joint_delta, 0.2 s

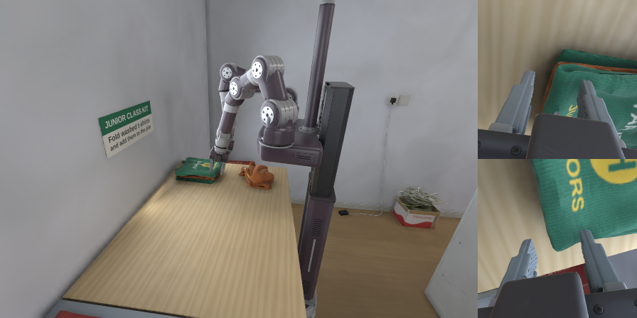R joints 2 67 -5 125 0 -19 -100, 410 -201 81, 20 0 -98, 97 15 20, 50. L joints -38 27 78 50 -26 15 160, 389 -38 79, 21 -2 -98, 97 14 20, 50. Torso joints 843. Base. Camera -13 1015 647, 23 -88 -40, -96 -26 2

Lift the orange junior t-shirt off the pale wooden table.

R500482496507501525509500 L514495452565581484402500 B500500500
